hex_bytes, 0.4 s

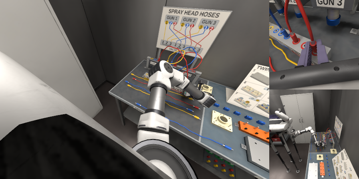R 397 525 510, -14 37 92, 99 0 15, 13. Base. Camera 595, 0 75 67, 100 0 0

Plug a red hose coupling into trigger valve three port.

7A4802815800800800FF6800800800
